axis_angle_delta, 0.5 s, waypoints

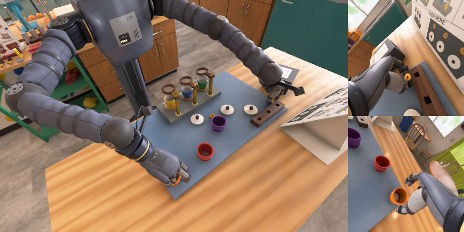R 685 -209 93, 0 0 -100, 86 50 0, 71, tips 15 4 124, 24 90 126, 6 90 125, -10 41 66, -21 39 60. L 699 344 29, 0 0 -100, 0 -100 0, 17, tips 15 -31 124, 24 -65 125, 6 -62 125, -10 -42 56, -22 -42 51. Base. Camera 860 -269 589, -54 32 -78, 61 78 -10

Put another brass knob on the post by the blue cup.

right position: 0.0 0.0 0.0; gripper: 7.1; thumb: 0.0 0.0 0.0; index: 0.0 0.0 0.0; middle: 0.0 0.0 0.0; ring: 0.0 0.0 0.0; little: 0.0 0.0 0.0
left position: -0.1 -0.2 2.4; gripper: 0.2; thumb: 0.2 -1.2 -0.4; index: -0.1 0.7 -0.2; middle: 0.0 0.6 -0.2; ring: 0.0 -0.2 -0.1; little: 0.0 0.0 0.0
base: 0.0 0.0 0.0
